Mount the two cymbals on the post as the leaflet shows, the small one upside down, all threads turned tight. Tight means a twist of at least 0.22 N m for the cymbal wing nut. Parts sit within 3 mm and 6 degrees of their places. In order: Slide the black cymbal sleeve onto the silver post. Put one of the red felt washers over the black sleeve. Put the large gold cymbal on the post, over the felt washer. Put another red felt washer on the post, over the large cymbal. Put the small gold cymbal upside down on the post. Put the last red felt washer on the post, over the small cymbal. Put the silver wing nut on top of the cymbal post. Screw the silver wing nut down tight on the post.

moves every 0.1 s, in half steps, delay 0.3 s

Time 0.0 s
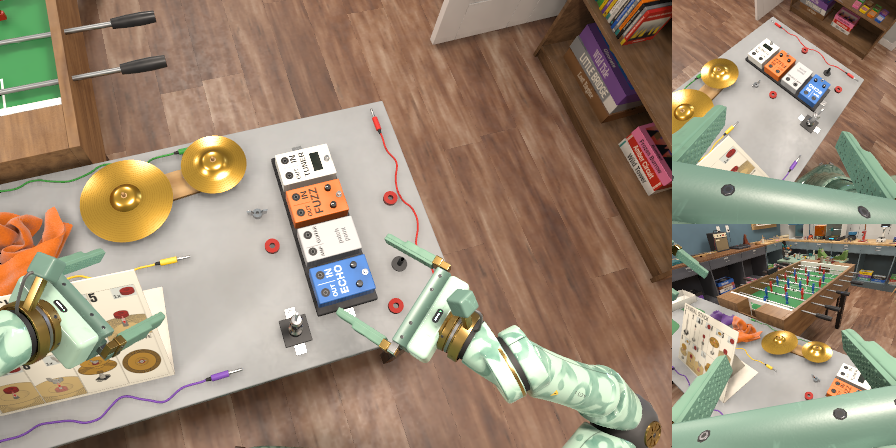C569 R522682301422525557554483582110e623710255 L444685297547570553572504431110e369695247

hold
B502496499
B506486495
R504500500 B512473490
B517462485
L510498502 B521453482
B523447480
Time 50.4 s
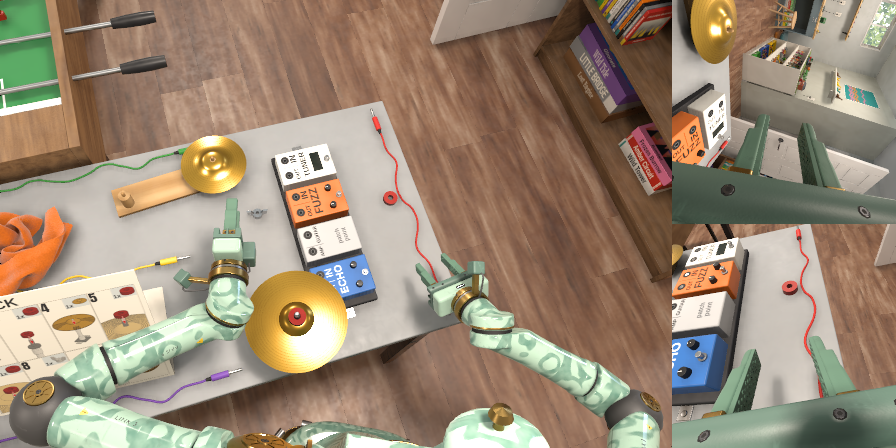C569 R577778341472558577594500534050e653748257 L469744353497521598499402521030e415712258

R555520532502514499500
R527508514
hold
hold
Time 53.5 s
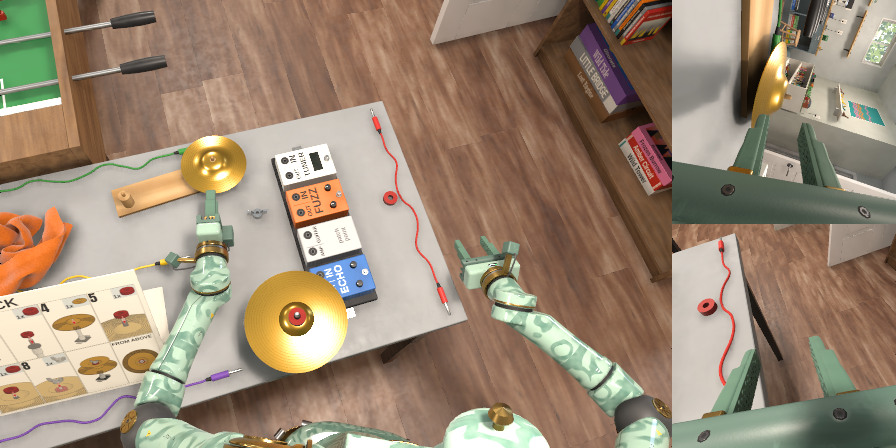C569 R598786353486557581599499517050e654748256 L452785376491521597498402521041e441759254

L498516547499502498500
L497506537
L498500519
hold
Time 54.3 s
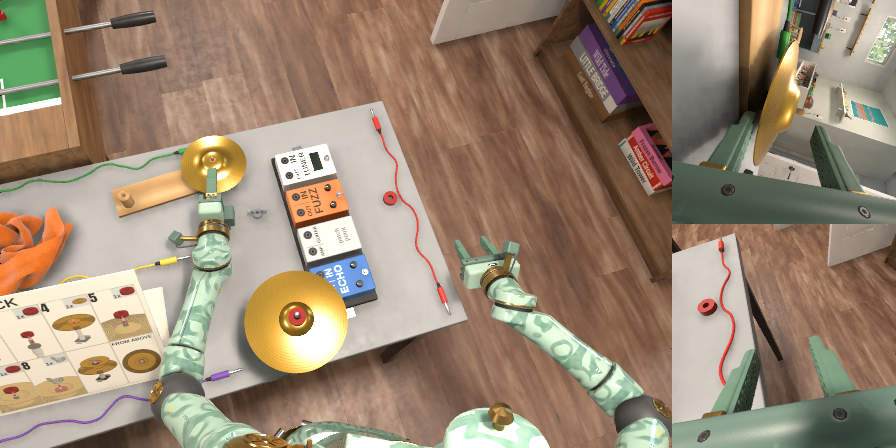C569 R598786353486557581599499517050e654748256 L452791389492521597498402521056e450761265

L500498500500500500480
hold
L499508498
L500506500498498501500
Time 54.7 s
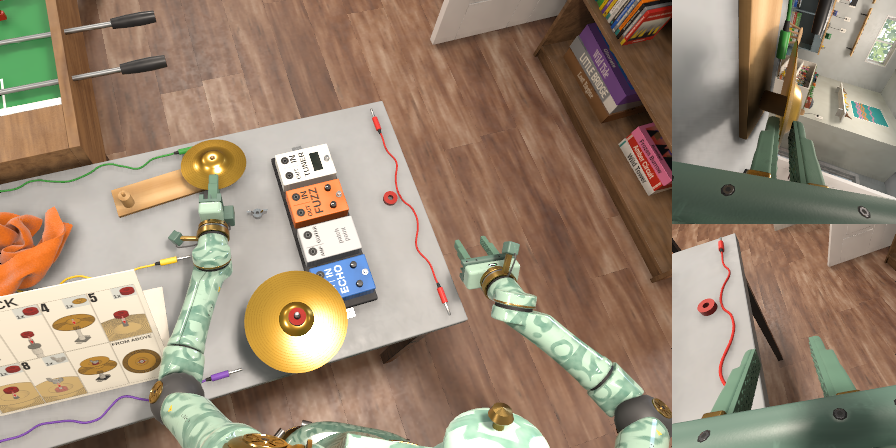C569 R598786353486557581599499517050e654748256 L452789389492520598498402520004e450760266

L503478501507494501500
L504444498515488499500
L503422492517486494500
L508418479512488483500
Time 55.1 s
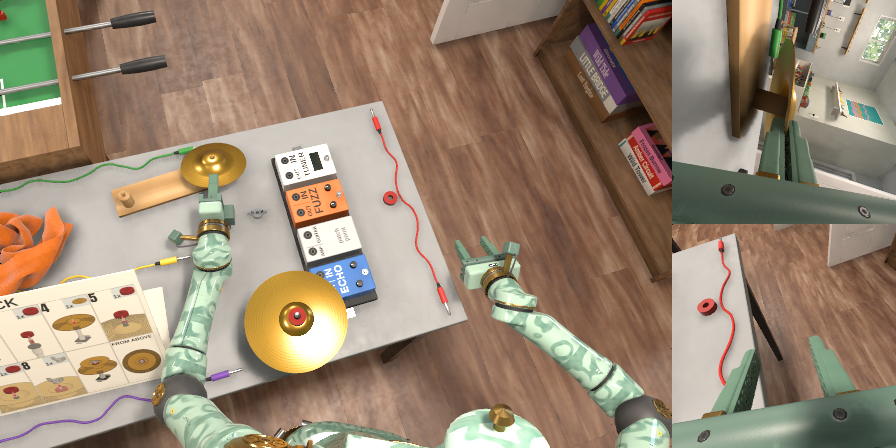C569 R598786353486557581599499517050e654748256 L452787389489517598498401517001e452762265

L512420459503492465500
L517420441498496448500
L520418426493500435500
L525414417491504425500
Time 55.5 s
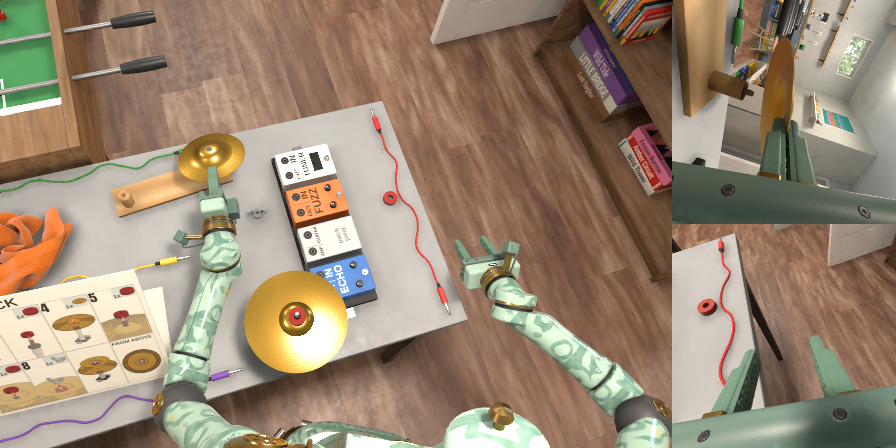C569 R598786353486557581599499517050e654748256 L454769383483513598478403509001e448762260

L526414415488504417500
L526416415483502417500e448460460
L523424418476500421500
L521434422469500424500
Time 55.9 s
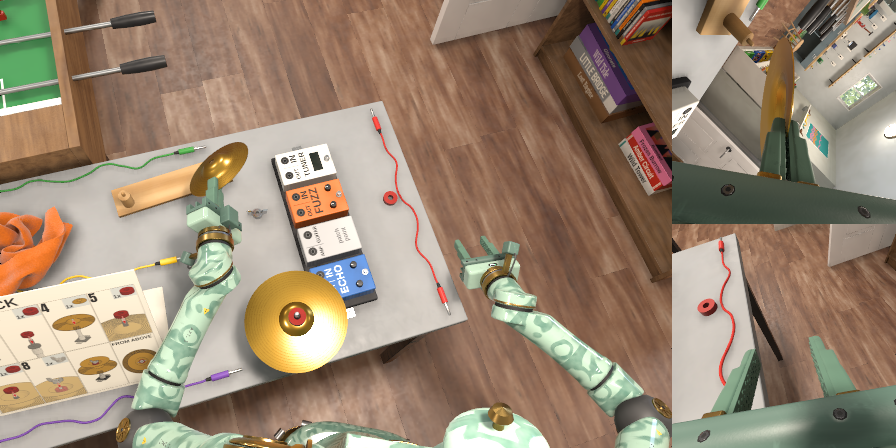C569 R598786353486557581599499517050e654748256 L460751365496529596429432518001e436756249

L519446427462498429500
L519454432457498432500
L520468431452498432500
L525480426451498430500
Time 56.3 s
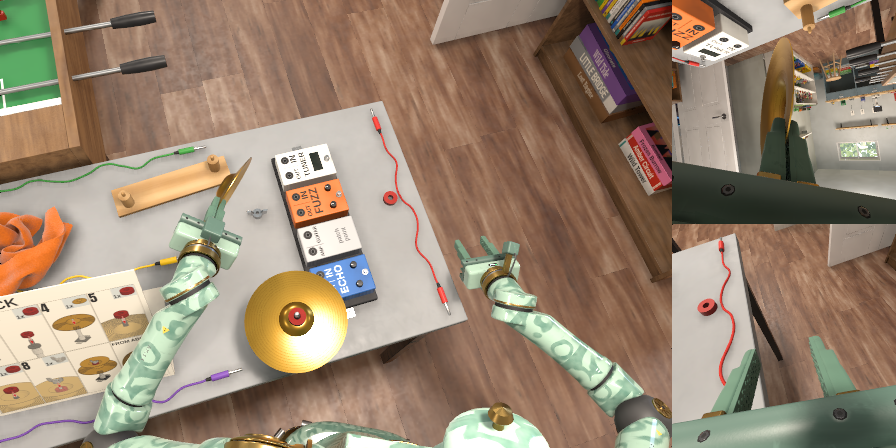C569 R598786353486557581599499517050e655748256 L464739350515547587406478528001e426745244

L532496418455498428500
L538512411458498425500
L544524406459498422500
L547532403461498421500e556562407
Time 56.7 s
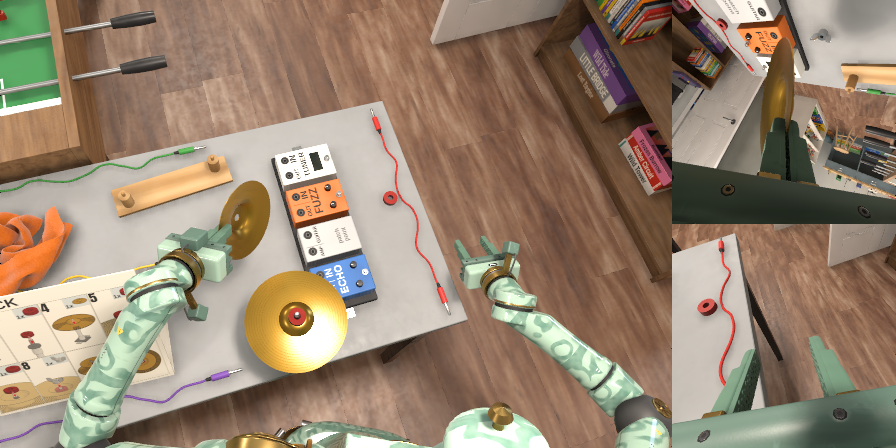C569 R598786353486557581599499517050e655748256 L472736331548560565413544523001e421738238

L551542401463496422500e578566393
L550546404466494423500e591556384
L542542416471496434500e586538397
L532534436479496450500e572520422
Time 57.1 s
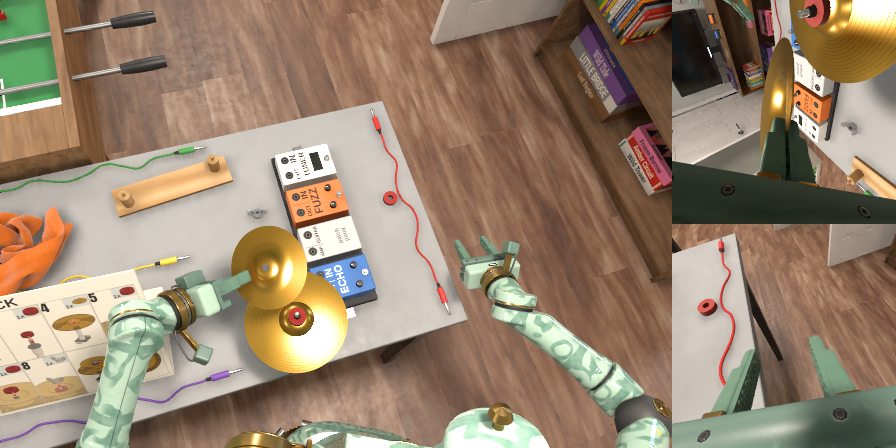C569 R598786353486557581599499517050e654747256 L481743312574543551447584506001e432750218

L515520466487496473500e541508456
hold
hold
hold
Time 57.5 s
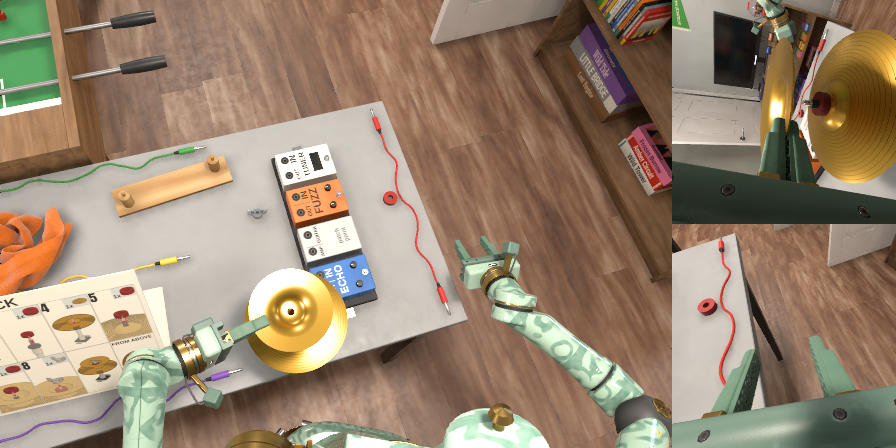C569 R598786353486557581599499517050e654748256 L488750298585522548481598490001e447756201

hold
hold
L500500500
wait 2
L499500498
hold
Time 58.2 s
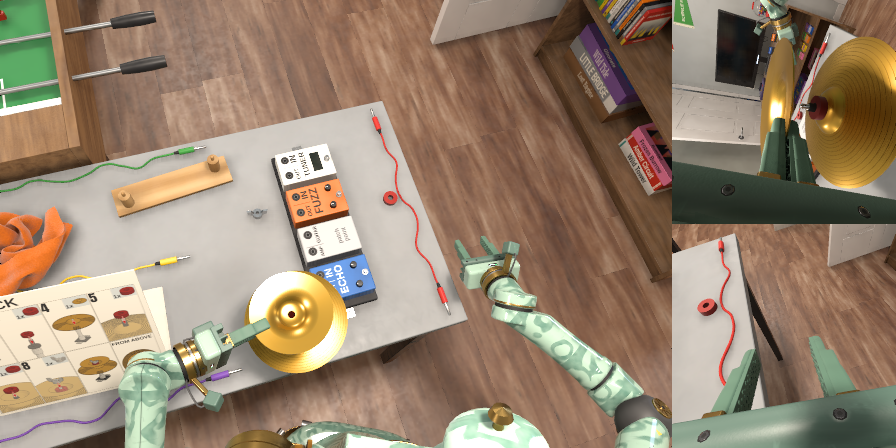C569 R598786353486557581599499517050e655748256 L488751298585522548481598489001e447756201

hold
L509504505502502499500
L516510510503502501500
L513516509
L506518504
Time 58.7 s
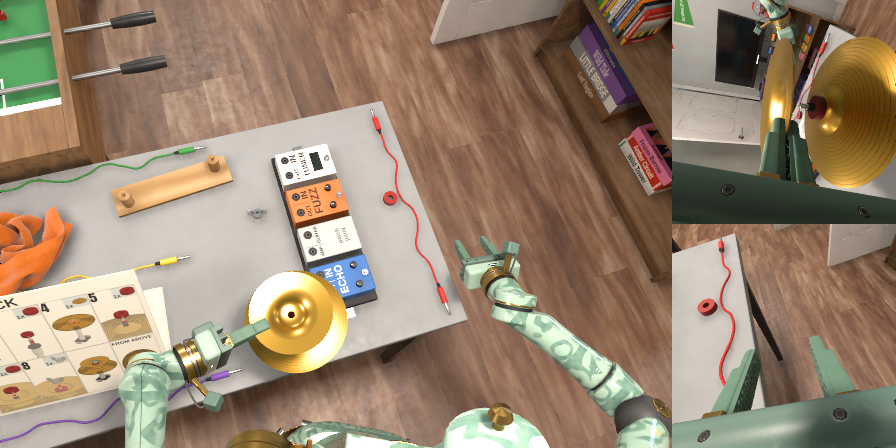C569 R598786353486557581599499517050e654748256 L488751298585522548481598489001e447756202

L503512501
hold
hold
hold
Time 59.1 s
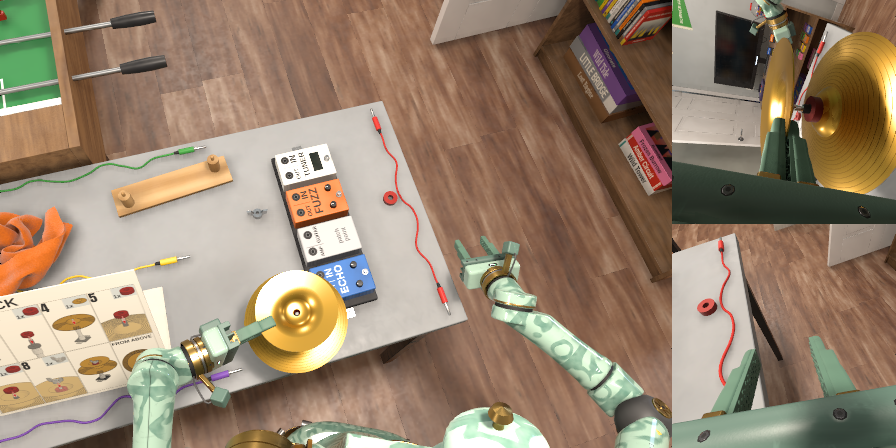C569 R598786353486557581599499517050e654748256 L490755300585522548480597490001e449758203

hold
hold
L499496498
hold
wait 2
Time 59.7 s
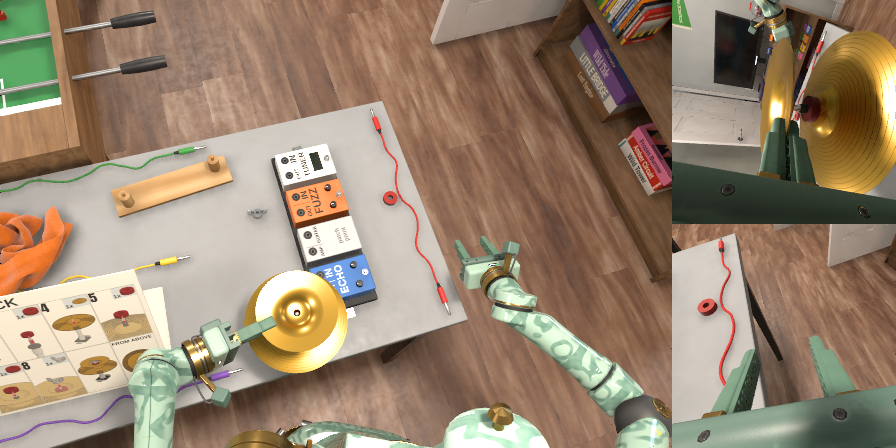C569 R598786353486557581599499517050e654748256 L490755300585522548480597490001e448758203

L500500500
L500502500
L500506500
L500508500
L500508500
L499510498
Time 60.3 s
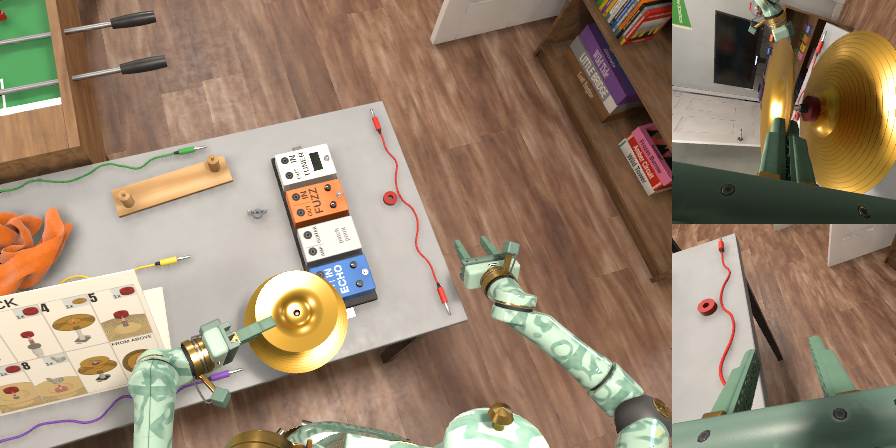C569 R598786353486557581599499517050e655748256 L490755300585522548480597490001e449758203

L499510498
L500510500
L500510500
L500510500
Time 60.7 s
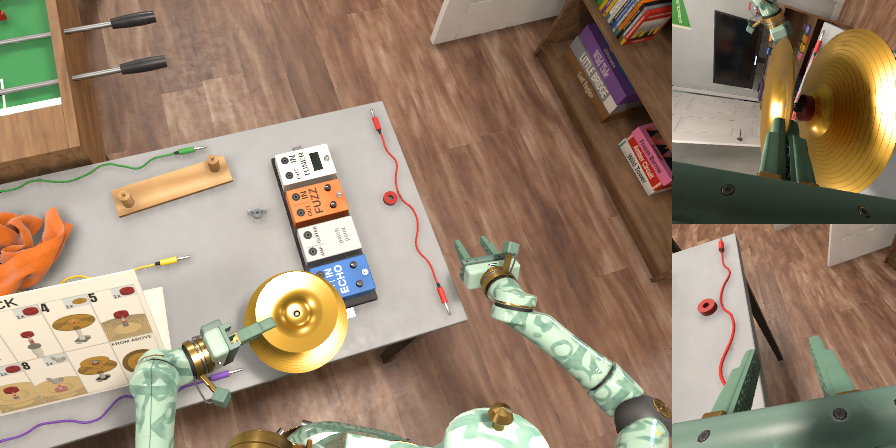C569 R598786353486557581599499517050e655748256 L490758300585522548480597490001e450758202

L500508500
L500508500
L499508498
hold
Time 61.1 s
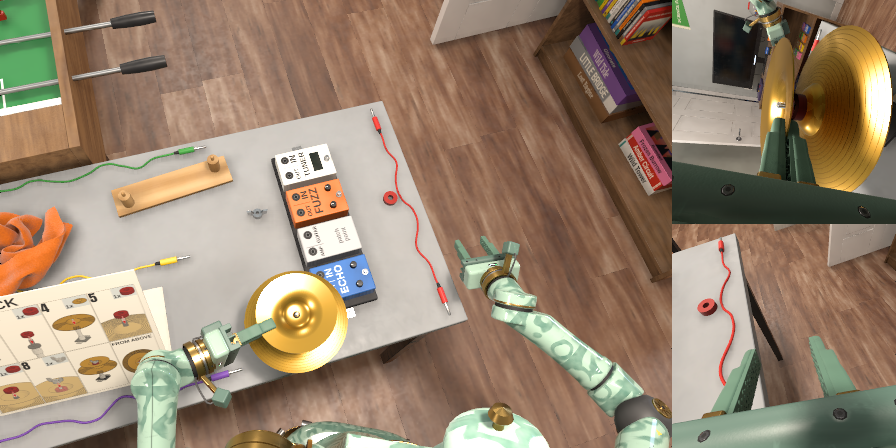C569 R598786353486557581599499517050e655748256 L490760300585522548480597490001e451759202

hold
L500498500
hold
hold
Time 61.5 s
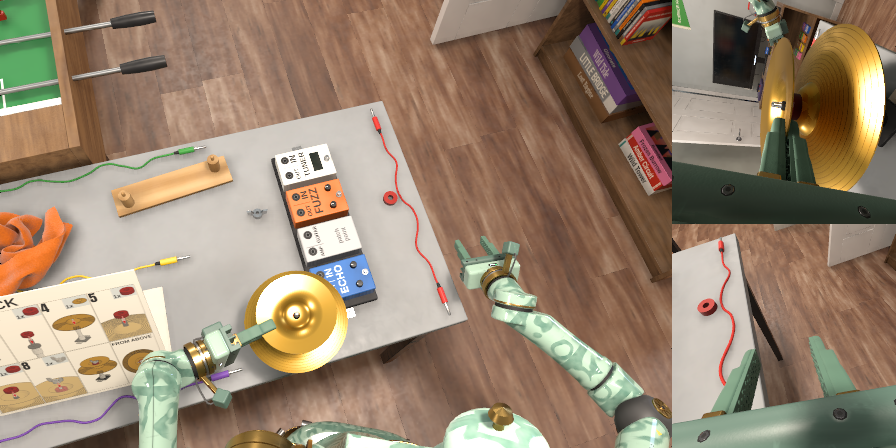C569 R598786353486557581599499517050e654748256 L490761300585522548480598490001e451759202

hold
hold
hold
L500500500501500502529
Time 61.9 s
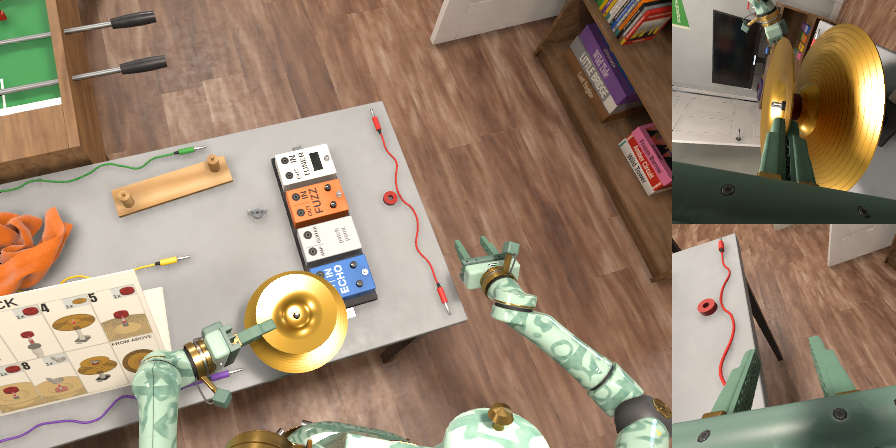C569 R598786353486557581599499517050e654748256 L490761300585522548480597490001e451759202

hold
hold
hold
L487496491
L457488474
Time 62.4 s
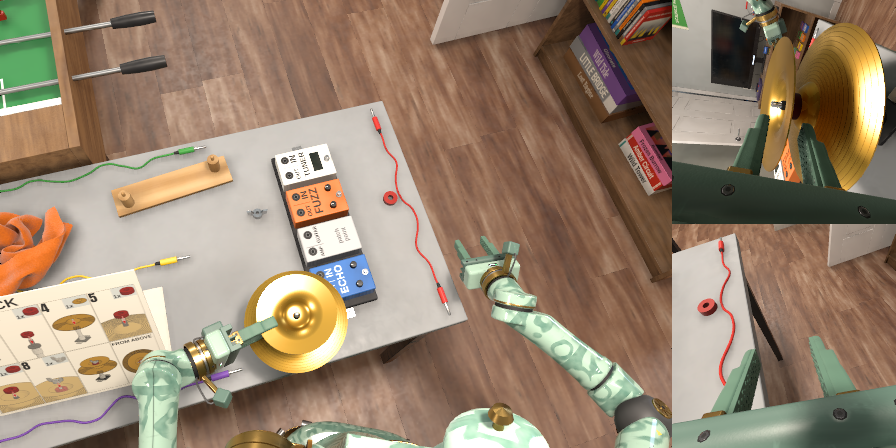C569 R598786353486557581599499517050e654748256 L490761300585523548479597490030e451759202

L436484468498498501500
L437484479496494502500
L449490513490484507500
L467500566478468515500e470496530
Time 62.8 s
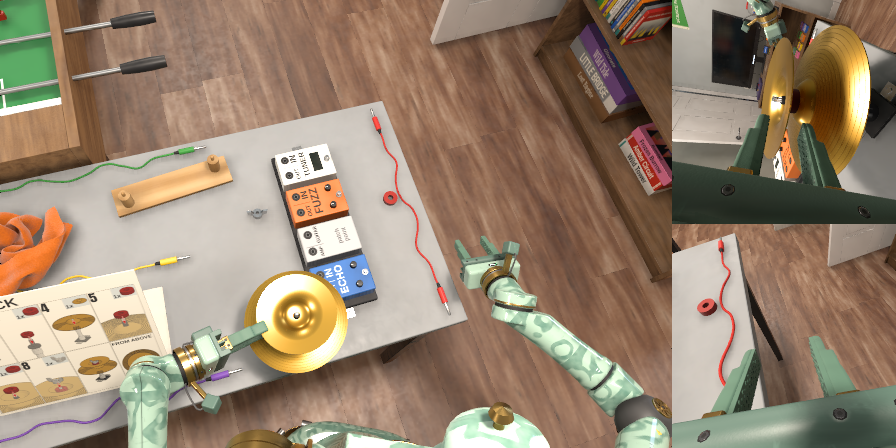C569 R598786353486557581599499517050e655748256 L482759296584523548479597490030e448754198

L484508603469456519500e457502558
L496512613468454522500e443494580
L505516608470458521500e439488600
L515520601471464518500e443486618
